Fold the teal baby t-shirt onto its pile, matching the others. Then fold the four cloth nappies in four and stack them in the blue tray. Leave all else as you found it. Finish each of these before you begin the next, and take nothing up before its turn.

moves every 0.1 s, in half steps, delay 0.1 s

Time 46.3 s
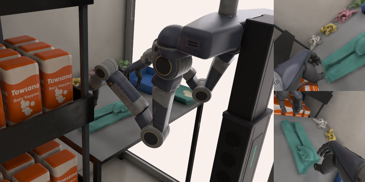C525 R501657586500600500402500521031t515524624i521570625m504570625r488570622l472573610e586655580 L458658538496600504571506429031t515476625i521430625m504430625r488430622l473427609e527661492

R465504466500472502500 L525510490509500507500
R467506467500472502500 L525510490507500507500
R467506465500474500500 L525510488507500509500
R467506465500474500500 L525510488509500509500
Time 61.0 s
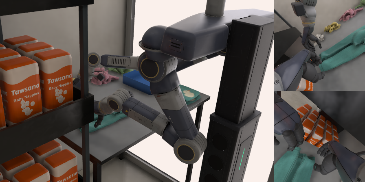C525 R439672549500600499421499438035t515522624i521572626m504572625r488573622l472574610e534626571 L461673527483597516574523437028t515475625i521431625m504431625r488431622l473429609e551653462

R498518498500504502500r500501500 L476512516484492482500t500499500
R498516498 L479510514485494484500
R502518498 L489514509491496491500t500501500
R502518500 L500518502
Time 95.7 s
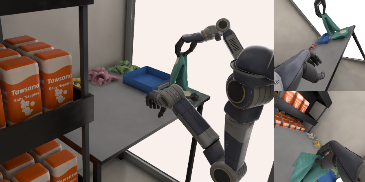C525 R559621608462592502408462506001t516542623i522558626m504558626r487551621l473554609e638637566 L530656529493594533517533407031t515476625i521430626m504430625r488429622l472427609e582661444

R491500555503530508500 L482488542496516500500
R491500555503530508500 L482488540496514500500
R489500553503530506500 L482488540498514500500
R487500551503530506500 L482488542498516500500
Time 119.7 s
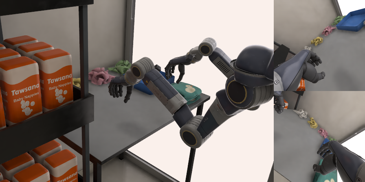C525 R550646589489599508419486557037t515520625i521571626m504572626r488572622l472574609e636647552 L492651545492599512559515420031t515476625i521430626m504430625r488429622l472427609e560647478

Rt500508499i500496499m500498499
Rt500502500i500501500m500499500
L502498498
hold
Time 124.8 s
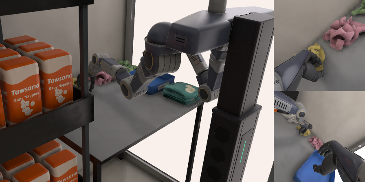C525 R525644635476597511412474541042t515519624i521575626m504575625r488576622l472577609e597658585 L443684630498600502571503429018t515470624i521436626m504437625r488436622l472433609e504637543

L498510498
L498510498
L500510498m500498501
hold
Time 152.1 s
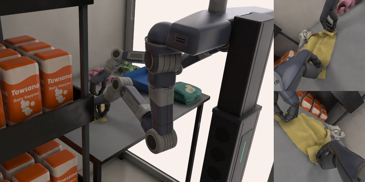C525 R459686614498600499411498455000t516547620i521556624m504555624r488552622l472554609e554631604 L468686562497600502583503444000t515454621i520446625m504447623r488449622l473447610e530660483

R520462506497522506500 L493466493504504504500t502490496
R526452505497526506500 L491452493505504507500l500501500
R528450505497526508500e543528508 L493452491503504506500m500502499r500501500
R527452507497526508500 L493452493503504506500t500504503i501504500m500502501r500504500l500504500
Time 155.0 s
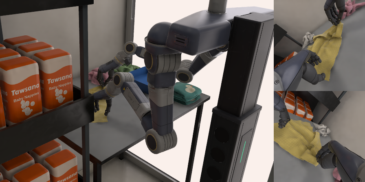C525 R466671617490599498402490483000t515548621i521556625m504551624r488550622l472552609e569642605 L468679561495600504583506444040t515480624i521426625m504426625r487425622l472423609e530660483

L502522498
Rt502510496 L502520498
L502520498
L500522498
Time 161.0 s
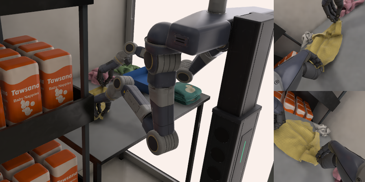C525 R466671617490599498402490483000t515548621i521555625m504551624r488549622l473551609e569641605 L468681560494600503582507443000t516458622i521443625m504442624r488446622l473444610e531660481

L486460499502504502500
L486460499502504504500
L490472499502504504500
hold
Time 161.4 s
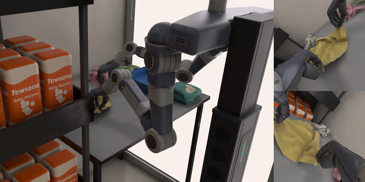C525 R466671617490599498402490483000t515548621i521555625m504551624r488549622l473551609e569642605 L465672560492600505580510441000t516458622i521443625m504442624r488446622l473445610e530660485

hold
hold
hold
R516488498500514502500 L494488495502502500500
R530476497502526504500 L485476490504502502500
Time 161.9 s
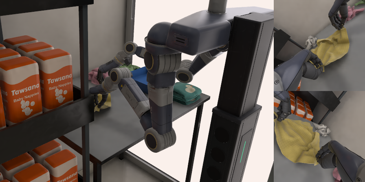C525 R467671617490599498402489484000t515548621i521555625m504551624r488549622l473551609e569642605 L464671560491599506579511440000t516458622i521443625m504442624r488446622l473445610e530661485

R534472497502530504500 L481470488504504504500
R534472497502530504500 L483472488504504504500
R534472497502530504500t502510496m500498499 L481472490504504504500
R534474497502530504500 L481472490
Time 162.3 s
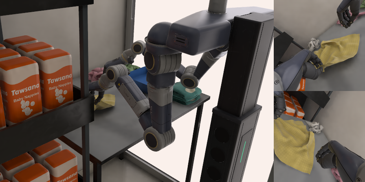C525 R474665616486599502401486506000t515548621i521555625m504550624r488549622l473551609e576647601 L460665558489599509577514438000t516458622i521443625m504442624r488446622l473445610e529661488

R532474499500530504500 L481472488502504502500
R532472499500530504500t502510495r500502500l500502500 L483472490504504504500
R534472497502530504500i499489496 L483474490504504504500
R535474495502530504500t501507497i499490497 L481474488504504504500
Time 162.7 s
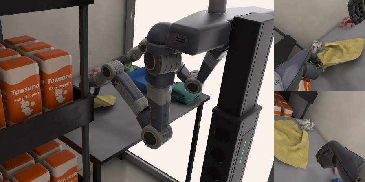C525 R481659617483598506406482529000t515549621i521556626m504550624r488550622l473552609e580651596 L456659556487598512575518436000t516458622i521443625m504442624r488446622l473445610e527661492

R532474497502530504500t500498501i499495499m500501501 L481472488
R530474497502528504500t500494502i500498499 L483474490502502502500
R520484498500518502500 L491484493502502502500
Rt500497500i500498499
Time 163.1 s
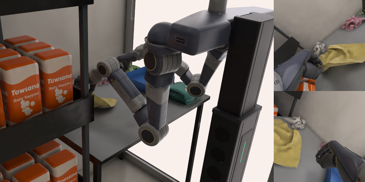C525 R487654616481598510415479548000t515545622i522555626m504551625r488551622l473553609e583654591 L451654554485598513573520435000t516458622i522443625m504442624r488446622l473445610e524661497

Rt500499500
hold
R502498498500500500500i500498500
Rt500501500i499497499
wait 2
R498508496500490498500t500500501i500499499m500501500r500501500l500501500
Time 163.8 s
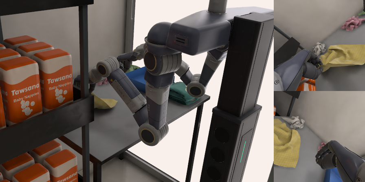C525 R488653616482598510416479549000t515543623i521554625m504551625r488551622l473553609e582654591 L451654554485598514573521435000t516458622i522443625m504442624r488446622l473445610e524661497

R493518489500476498500t500497501i500501500m500503500r500504500l500504500
R489524485500470496500t500492501i500505500m500507500r500508500l500506500
R490526483500470496500t500495501i500502501m500504501r500505500
R489524485500470496500t500492501i500506501m500507501r500507500l500507500
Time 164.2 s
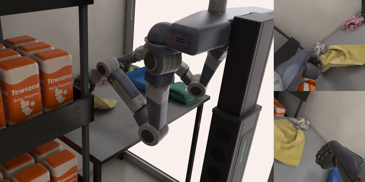C525 R486657614483598508409481537000t515540624i521555625m504554625r488555622l473556609e583654592 L451654554485598514573521435000t516458622i522443625m504442624r488446622l473445610e524661497

R491524485500470496500t500496500i500502500m500503500r500503500l500504500
R491522485500470496500t500494500i500506500m500506500r500506500l500507500
R491524485498470496500t500499500i500501500m500501500r500501500l500501500
R489524485498468496500t500494500i500506500m500506500r500505500l500506500
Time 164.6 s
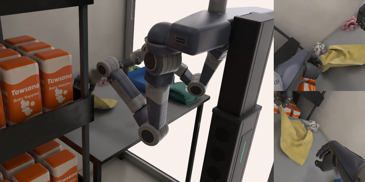C525 R484662611485599504402484515012t515533624i521560626m504560625r488561622l473563609e583654593 L451654554485598514573521435000t516458622i522443625m504442624r488446622l473445610e524661497

R490524483500468496500t500498500i500501500m500502500r500501500l500502500
R490524483500470496500t500494500i500506500m500506500r500506500l500506500
R490524483500470496500t500498500i500502500m500501500r500502500l500502500
R489524485500470496500t500494500i500506500m500506500r500506500l500506500
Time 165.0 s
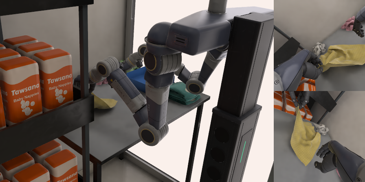C525 R481668608488599501401488491021t515529624i521564626m504565625r488565622l473567609e582652596 L451654554485598514573521435000t516458622i522443625m504442624r488446622l473445610e524661497

R489524485500470496500t501499500i500501500m500501500r500501500l500501500
R491524485498470496500t501494500i500506500m500506500r500506500l500506500
R492524483498470496500t500498500i500501500m500501500r500502500l500501500
R490524483500470496500t500493500i500506500m500506500r500506500l500506500
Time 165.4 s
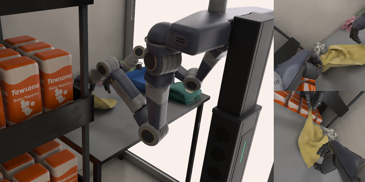C525 R479674604491600498405491469029t515525624i521569626m504569625r488569622l473572609e578649600 L451654554485598514573521435000t516458622i522443625m504442624r488446622l473445610e524661497

R489524485500472496500
R493522489500480498500t500496500
R499522494
R502522498
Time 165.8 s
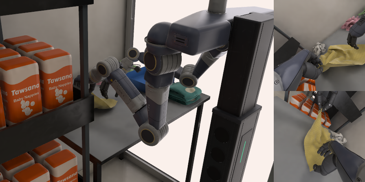C525 R477679601495600497413494450041t515519624i521575626m503575625r488575622l473577609e574646602 L451654554485598514573521435000t516458622i522443625m504442624r488446622l473445610e524661497

R504522500
R502522500
R502520500
R502512498
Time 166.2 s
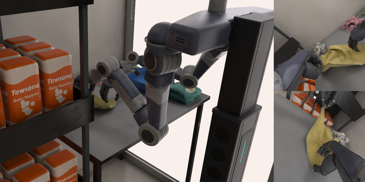C525 R477684601495600497414494450042t515518624i521575626m503575625r488575622l473577609e574647601 L451654554485598514573521435000t516458622i522443625m504442624r488446622l473445610e524661497

hold
Rt500503500i500497500m501499500r500494500l500494500
R502508500t501508499i500495499m501498499r500493500l500493500
Rt500501500i500498500m500499500r500496500l500496500 L500498500
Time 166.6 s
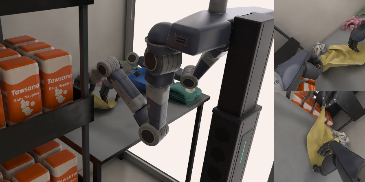C525 R477685601494600497414494450041t515518624i521574626m504575625r488574622l472576609e574647601 L451654554485598514573521435000t516458622i522443625m504442624r488446622l473445610e524661497

Rt500506499i500497499m500498499r500497500l500497500
Rt500499501i500499500m500499500r500502500l500502500
R504508498t500503500i500497500r500498500l500498500
Rt501510499i500494499m500498500l500498500
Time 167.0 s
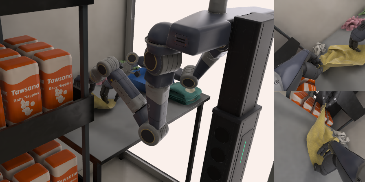C525 R477685601495600497414494450034t515523624i521570625m504573625r488570622l472572609e574647601 L451653554485598514573521435000t516458622i522443625m504442624r488446622l473445610e524661497

Rt500500501i500500501m500501500r500500499l500500499
Rt500504500i500498500m500499500r500498500l500497500
Rt500496501i500501500r500501500l500501500
Rt500504499i500496499m500498500r500496500l500497500
Rt501511497i500493498m500496499
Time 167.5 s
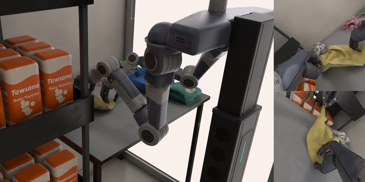C525 R477685602494600497414494450027t515528623i521567625m504572625r488568622l472569609e574647601 L451653554485598514573521435000t516458622i522443625m504442624r488446622l473445610e524661497

Rt501516496i500491498m500496499l500497500
Rt501514496i500493498m500496499
Rt501508498i500495499m500497500r500498500l500498500
R504500498t500501500i500498500r500497500l500497500
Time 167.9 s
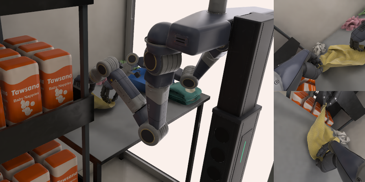C525 R477686601494600497414494450007t516542620i521559623m504567624r488565621l472567609e574647600 L451654554485598514573521435000t516458622i522443625m504442624r488446622l473445610e524661497

Rt500502500i500497500m500497500l500497500
Rt500501501r500497500l500497500
Rm500497500
Rt500504499i499496499m500497500r500497500l500497500
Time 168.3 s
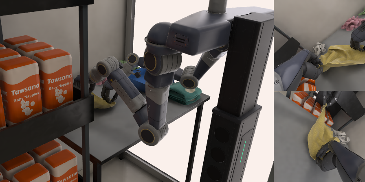C525 R477686601494600497414494450002t516544620i521557623m504564624r488561621l472563609e575647600 L451653554485598514573521435000t516458622i522443625m504442624r488446622l473445610e524661497

R504500500t500505498i499495499m500497500
Rt501506498i500494499m500497500r500498500l501497500
Rt501506498m500497499r500498500
Ri500495498r500498500l500498500
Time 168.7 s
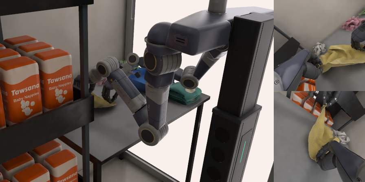C525 R477686602494600497414494450000t516546620i521555624m504561624r488558621l472560609e575648600 L451653554485598514573521435000t516458622i522443625m504442624r488446622l473445610e524661497

R502502500t501506498i499494498m500498500r500498500l500498500
hold
R504502500t501506498m500498500r500499500
Rt502507498i500493498r500498500l500499500
Ri500492498m500498500l500499500
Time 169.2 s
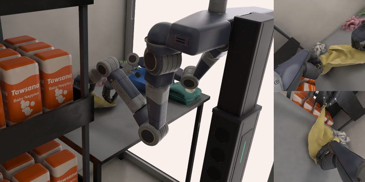C525 R478686602494600497414493450000t515547620i520555624m504558624r488556621l473558609e575648600 L451653554485598514573521435000t516458622i522443625m504442624r488446622l473445610e524661497

Rt502507497l500498500
Rt502508497i499491497m500498500r500498500
Ri499491497l500498500
hold
R504504500t502509497i500490497m500498500r500499500
Rt502509496l500499500
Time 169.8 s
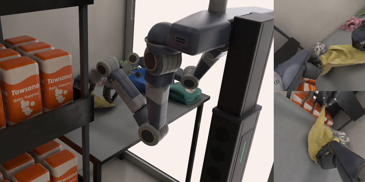C525 R478686602494600497414493450000t515547621i521555625m504556624r488553622l472555609e575648600 L451653554485598514573521435000t516458622i522443625m504442624r488446622l473445610e524661497

Rr500499500l500499500
Rt502510496i499489496m500498499r500498500l500498500
hold
R504502498
R508480503500510502500 L500494500502502500500
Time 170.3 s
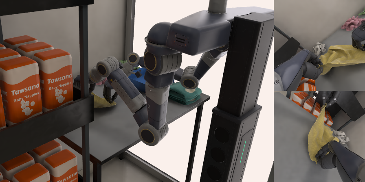C525 R478686602494600497414493450000t515547621i522554625m504555623r488551622l472553609e575648600 L451653554485598514573521435000t516458622i522443625m504442624r488446622l473445610e524661497

R513452509497524506500 L496488502502504502500
R515432512497530510500t502510496 L494482501502504504500
R517430510497530510500m500498500 L494482501502504502500
R517430510497530510500t500492503i499498500m500502502r500499500l500498500e520508496 L494484499502504502500
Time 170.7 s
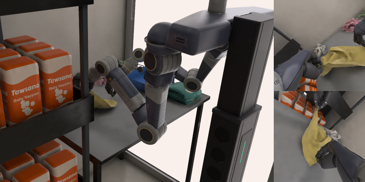C525 R480675604488599497407488466000t515548621i522554625m504554623r488551622l472553609e579650598 L450651554484597515571523433000t516458622i522443625m504442624r488446622l473445610e523661498

R517430512497530510500t500496504i499495500m500498502r500496500l500496500 L494484501504504502500
R517434510499530510500t500496503i499496500m500497501r500501500l500501500 L493476505506506505500
R517438508501530512500m500495500r500501500 L493468507507504507500
R517438508503530514500t501504498i499496498m500499499 L493462507509504509500
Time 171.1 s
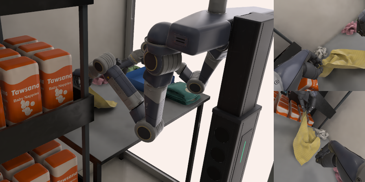C525 R483660606480598499403480488000t514542625i521553626m504553626r488549622l472551609e583652597 L448647555482596519568526431000t516458622i522443625m504442624r488446622l473445610e520660502

R516450506503524512500 L497468508507504507500
R508476501501512506500 L500484504
Rt501505499i500496499m500499500
hold
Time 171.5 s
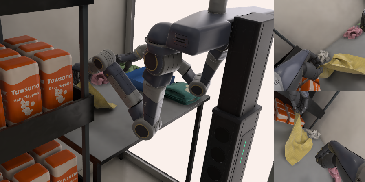C525 R485652608473596503404473502000t514543624i521552626m504553625r488550622l472553609e585654594 L447641557479595523565532431000t516458622i522443625m504442624r488446622l473445610e518660504

R502498498500500500500
R502498498 L502498498
R499508494500496498500t501503499i499497499m500500499r500502500l500501500
R493520487501492494500t501500499i499499499
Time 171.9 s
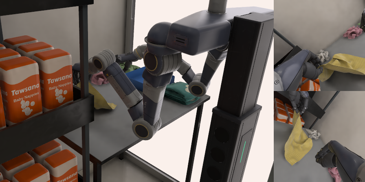C525 R485652607473596503404473502000t514543625i521552626m504552625r488550622l472553609e585654593 L447641557479595523565532431000t516458622i522443625m504442624r488446622l473445610e518660504

R490524483501490492500t501492500i500509500m500506500r500508500l500506500
R488526481501488494500t501497500i500502500m500501501r500503500l500503500
R488526479501488494500t501490501i500508500m500508501r500509500l500508500
R490526481501488492500t500497500i500501499m500502500r500502500l500503500
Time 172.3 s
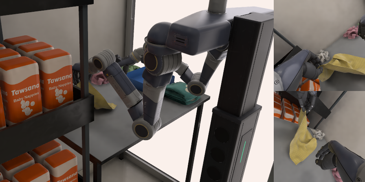C525 R483658604478598501403479494003t515539624i521557626m504556626r488556622l472557609e584653594 L447641557479595523565532431000t516458622i522443625m504442624r488446622l473445610e518660504

R490524483501488492500t500491500i500508499m500508500r500508500l500508500
R490524481501490494500t500499500i500501500m500501500r500501500l500501500
R490526481501490494500t500493500i500507500m500508500r500508500l501508500
R490526483501488492500t500498500i500501500m500502500r500502500l501502500
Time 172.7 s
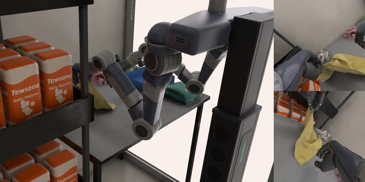C525 R480664600484599500402484485015t515532625i521562626m504561626r488562622l472563609e582652595 L447641557479595523565532431000t516458622i522443625m504442624r488446622l473445610e518660504

R490524483501488492500t500492500i500507500m500507500r500507500l500508500
R490524483501490494500t500498500i500502500m500501500r500501500l500501500
R490526481501490494500t500493500i500507500m500507500r500507500l500507500
R490526481501488494500t500499500i500501500m500501500r500501500l500501500
